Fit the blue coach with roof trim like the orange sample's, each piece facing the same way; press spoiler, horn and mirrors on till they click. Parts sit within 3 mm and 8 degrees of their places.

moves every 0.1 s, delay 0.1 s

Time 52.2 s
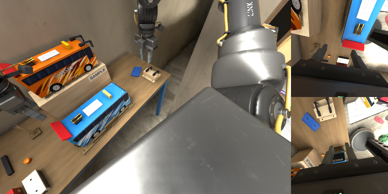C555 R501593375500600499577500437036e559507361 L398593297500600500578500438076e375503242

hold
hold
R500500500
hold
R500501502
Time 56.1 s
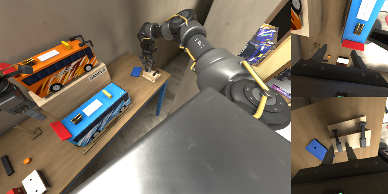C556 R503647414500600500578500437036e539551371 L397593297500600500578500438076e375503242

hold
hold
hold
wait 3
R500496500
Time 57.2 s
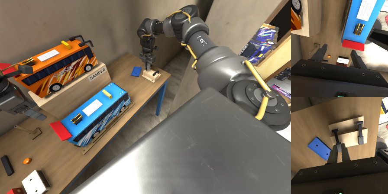C556 R503640414499600500578501437013e540548371 L397593297500600500578500438076e375503242

R486448483
R478451474
R472459468e494467494
R467468462e488469493
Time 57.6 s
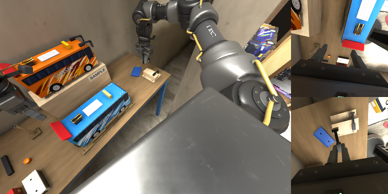C556 R496620407499600501578501437013e543535370 L397593297500600500578500438076e375503242

R464475458e483472492
R463482456e480477492
R462486455
R461491454
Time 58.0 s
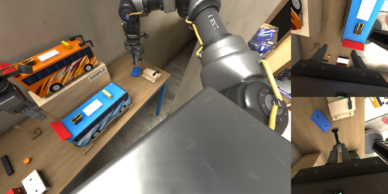C555 R482610390500600501578500437013e537524367 L397592297500600500578500438076e375503242

R460495454e469491491
R461498455e465488488
R461499454
R461499454500500500500
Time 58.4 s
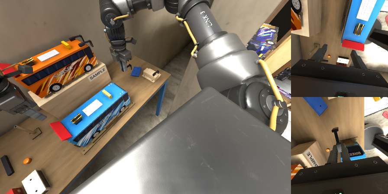C556 R466608372500600500578500437013e525519363 L397593297500600500578500438076e375503242

R463500457
R467501462
R473503469
R484509481
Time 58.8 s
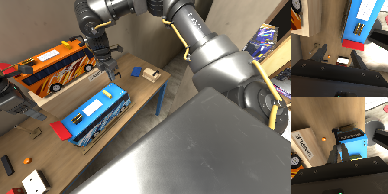C555 R452609355500600501578500437013e511519358 L398593297500600500578500438076e375503242

R494514493
R500513499e497505500
R501507501
hold
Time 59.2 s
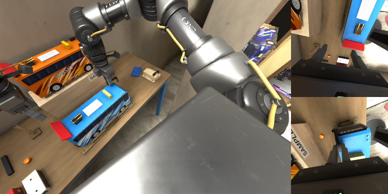C556 R449613352500600500578500437013e506522357 L397593297500600500578500438076e375503242

hold
hold
hold
hold
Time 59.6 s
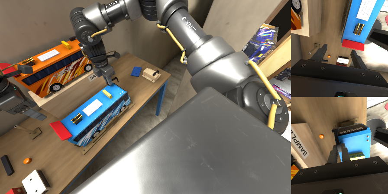C555 R449613352500600500578500437013e506522357 L398592297500600500578500438076e375503242

hold
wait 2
R501501501
R503503501
R502504500
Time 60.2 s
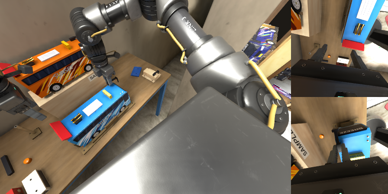C555 R449613352500600500578500437013e506522357 L398592297500600500578500438076e375503242

R500504499
R498504498
R498505499
R499503499
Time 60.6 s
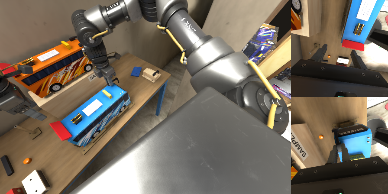C556 R449615352500600500578500437013e506523357 L397592297500600500578500438076e375503242

hold
hold
R500500500
hold
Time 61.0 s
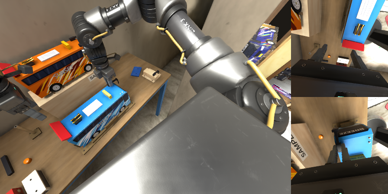C556 R449616351500600500578500437013e506524357 L397592297500600500578500438076e375503242

R500501500
R500503500
R500505500
R500506499
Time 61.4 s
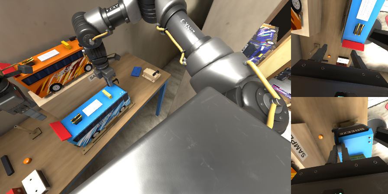C555 R449616352500600500578500437013e506524357 L397592297500600500578500438076e375503242

R500508499
R500510499
hold
R500510500
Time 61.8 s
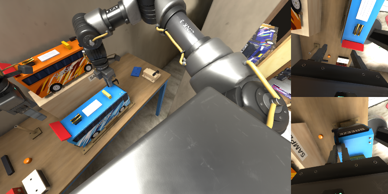C555 R448617352500600501578501437013e505525358 L397592297500600500578500438076e375503242

hold
hold
R501505501
R502501501
R502498502
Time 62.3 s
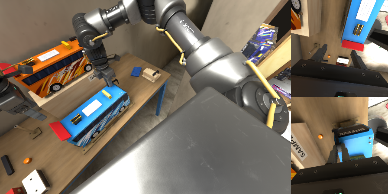C555 R449616352500600500578500437013e505525358 L397592297500600500578500438076e375503242

R502496501
R501495500
hold
R500498500
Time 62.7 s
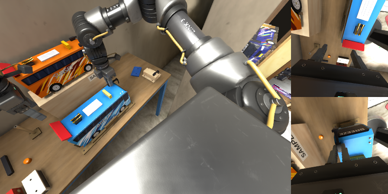C556 R449616351500600501578500437013e506524357 L397592297500600500578500438076e375503242

hold
hold
hold
hold
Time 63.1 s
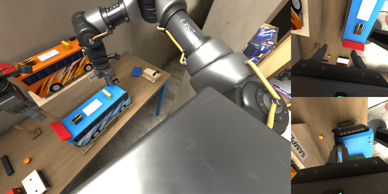C556 R449616352500600501578500437013e506524357 L398592297500600500578500438076e375503242

R500498500499500500500
hold
hold
R501499500
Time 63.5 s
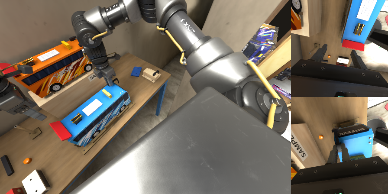C555 R449615352501600500578500437013e506524357 L398592297500600500578500438076e375503242

R501500500
R501502500
R500503500
hold
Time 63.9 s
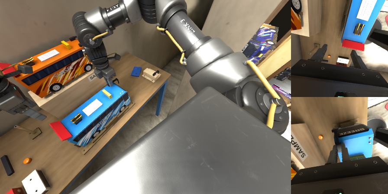C555 R449616352500600500578500437013e506524358 L398592297500600500578500438076e375503242

R501500500500500500518
hold
hold
hold
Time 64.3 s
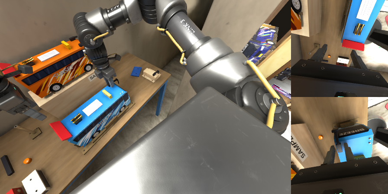C555 R449616352500600500578500437031e506524358 L397592297500600500578500438076e375503242

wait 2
R500495499
R502489501
R512483510
R525481520
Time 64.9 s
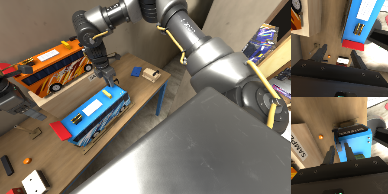C556 R449615352500600500578500437031e507523358 L398592297500600500578500438076e375503242

R539485530
R549493536500500500505e547491514
R553499541
R553500541
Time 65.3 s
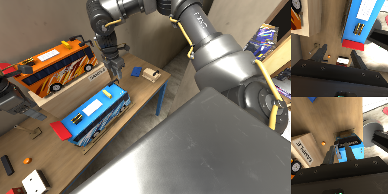C555 R463609362500600500578500437031e521519362 L397592297500600500578500438076e375503242

R552500540
R552501539
R551504539e541503504
R552508540e538505503
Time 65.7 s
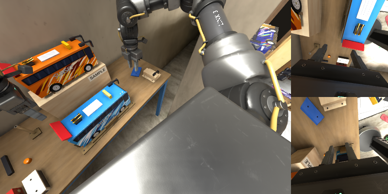C556 R484609379500600500578500437036e541520366 L397593297500600500578500438076e375503242

R551514539e535508502
R549521537
R543530533e524523504
R536538529e518532506
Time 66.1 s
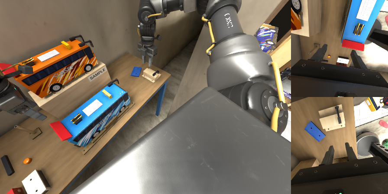C555 R505615394500600500578500437036e555523367 L397593297500600500578500438076e375503242

R525543520e512535506
R514542511e506533505
R506535505e500527504
R502524501
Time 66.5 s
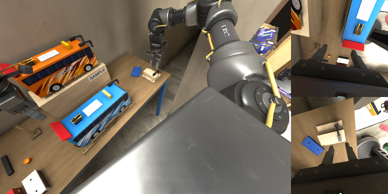C556 R516631403500600499578500437036e561536369 L397593297500600500578500438076e375503242

R499513500
R500506499
R500502500
hold
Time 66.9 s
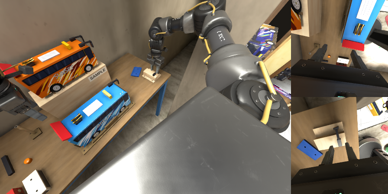C556 R517638404500600500578500437036e560542370 L397593297500600500578500438076e375504242

hold
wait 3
R500502500
R500505500
R500510499
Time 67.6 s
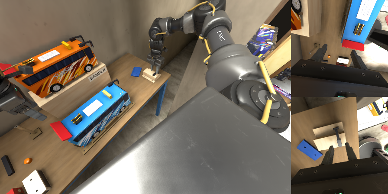C555 R517639404500600500578500437036e560542370 L397593297500600500578500438076e375504242

R499514499
R500516499
R500515500
R500510500
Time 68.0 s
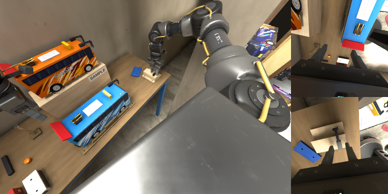C556 R516644403500600500578500437036e559545371 L397593297500600500578500438076e375504242

R500506500
hold
hold
R500500500500500500464
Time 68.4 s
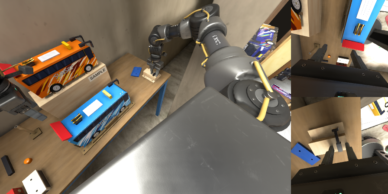C555 R516647404500600500578500437036e559547371 L397593297500600500578500438076e375504242

hold
hold
hold
hold
hold
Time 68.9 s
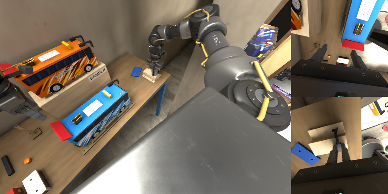C556 R516647404500600500578500437014e559547371 L397593297500600500578500438076e375504242

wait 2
R500495500
R500488500
R499473499
R497459496
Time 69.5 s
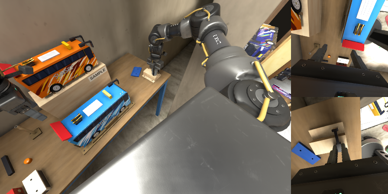C556 R516645403500600500578500437013e559546371 L397593297500600500578500438076e375504242

R492449489e506469496
R487448481
R480452472
R475459466
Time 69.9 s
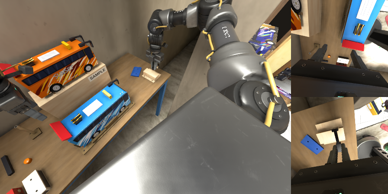C556 R513627400500600500578501437013e562535369 L397593297500600500578500438076e375504242

R470468460e486472495
R467474456e480472495
R465481453e477480497
R464487452e475489499
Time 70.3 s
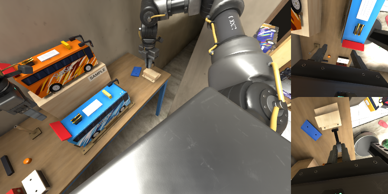C556 R502612385500600501578500437013e558524367 L397592297500600500578500438076e375503242

R464492451e468487497
R464495451e463483494
R463496451e460484493
R463498451e458491493
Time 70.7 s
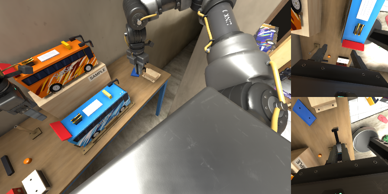C556 R488608365500600501578500437013e545518366 L397593297500600500578500438076e375503242

R464499452e457495492
R466501454e457497490
R470502460
R476504467
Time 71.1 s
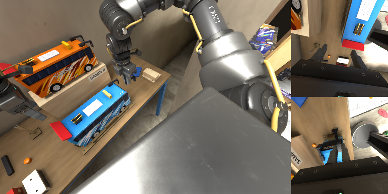C555 R474608346500600500578500437013e528515363 L398593297500600500578500438076e375503242

R486508480
R494513491
R499512499
R501507501
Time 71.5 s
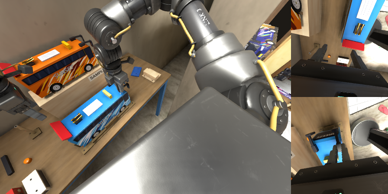C555 R467611337500600500578500437013e518517361 L398592297500600500578500438076e375503242

R501502501
hold
hold
R500500500
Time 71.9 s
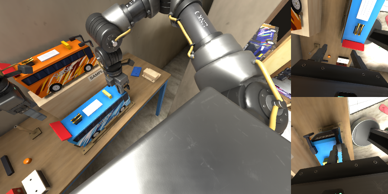C555 R467613337500600500578500437013e518518361 L397592297500600500578500438076e375503242

hold
hold
hold
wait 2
R501503501
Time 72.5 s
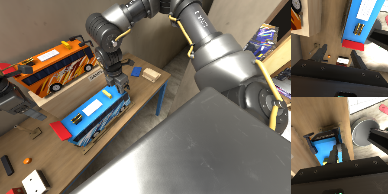C555 R467613337500600500578500437013e517518361 L397592297500600500578500438076e375503242

R501505502500499501500
R500506501
R499505500
R499504499
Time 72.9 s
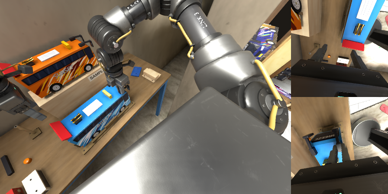C556 R467615337499600500578501438013e518520361 L397592297500600500578500438076e375503242

R499504499
R499503499
hold
hold
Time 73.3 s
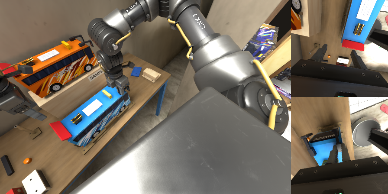C555 R467616337499600500578500438013e517521361 L397592297500600500578500438076e375503242

hold
R500502500
R500504500
R500506500
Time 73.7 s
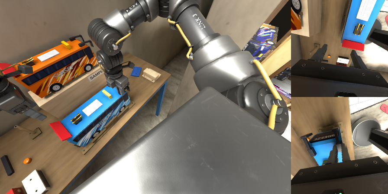C555 R467616337499600500578501438013e517521362 L397592297500600500578500438076e375503242

R500507499
R499509499
R500510500
R500510500
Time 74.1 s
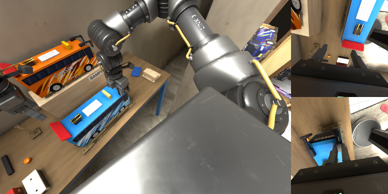C555 R466617337499600500578501438013e516522362 L397592297500600500578500438076e375504242

hold
hold
R501506501
R501502502
R502499502
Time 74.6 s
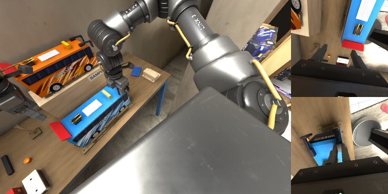C555 R466617337499600500578501438013e516522362 L397592297500600500578500438076e375503242

R502496502
hold
hold
R500498499
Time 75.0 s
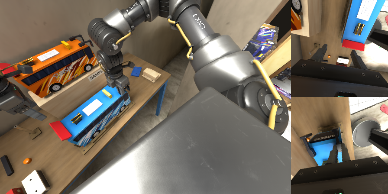C556 R467616337500600500578500438013e517521361 L398592297500600500578500438076e375503242

hold
hold
R500497500
R500495500
